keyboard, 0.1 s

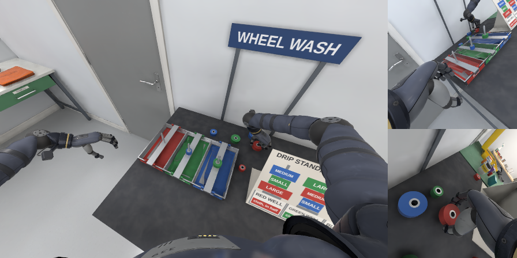R 383 677 439, -1 100 -7, 96 -1 -28, 51, tips 15 13 124, 24 79 125, 6 79 125, -10 42 56, -22 42 51. L -402 549 325, 35 93 -6, -75 25 -61, 60, tips 15 -9 124, 21 -84 125, 4 -84 125, -13 -84 122, -27 -86 109. Base. Head -8 50. Camera 715, 0 77 64, 100 0 0

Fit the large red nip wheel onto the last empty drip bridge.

R> a4 r12 q2 x15 ring 0 2 -1 L> x1
